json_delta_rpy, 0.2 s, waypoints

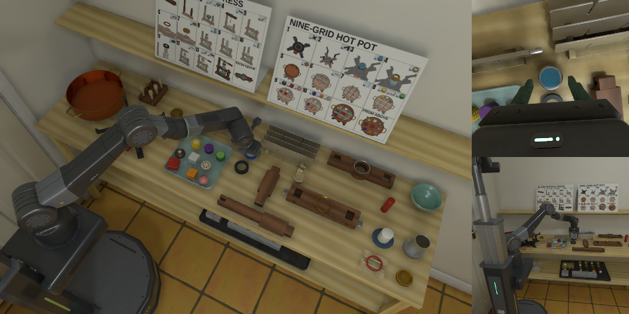R 679 -481 56, 34 -3 -94, -9 -100 0, 71. Base. Camera -99 -805 1336, 48 24 -85, 45 -89 0

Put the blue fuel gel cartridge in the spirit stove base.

{"arm": {"position": {"x": 5.9, "y": -1.1, "z": -16.6}, "rotation": {"roll": -0.1, "pitch": -0.1, "yaw": 0.0}}, "base": {"forward": 0.0, "left": -0.2, "turn_left": 0.0}}
